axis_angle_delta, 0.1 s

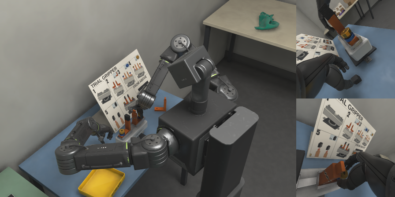R 439 -60 902, 0 0 -100, 86 -51 0, 34, tips 13 16 104, 20 63 105, 5 63 105, -9 34 56, -18 33 50. L 479 138 826, 0 0 -100, -17 99 -1, 28, tips 12 -19 104, 20 -60 105, 6 -59 105, -8 -34 55, -18 -33 49. Base. Camera -456 753 2035, 55 -53 -65, -70 -71 -1

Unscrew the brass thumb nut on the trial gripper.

right position: 0.0 0.0 0.0; gripper: 2.8; thumb: 0.0 0.4 0.0; index: 0.0 -0.3 0.0; middle: 0.0 -0.4 0.0; ring: 0.0 0.0 0.0; little: 0.0 0.0 0.0
left position: 0.0 0.0 0.0; rotation: 0.98 -0.20 -0.06 0.1; gripper: 2.8; thumb: 0.0 0.0 0.0; index: 0.0 0.0 0.0; middle: 0.0 0.0 0.0; ring: 0.0 0.0 0.0; little: 0.0 0.0 -0.1
base: 0.0 0.0 0.0
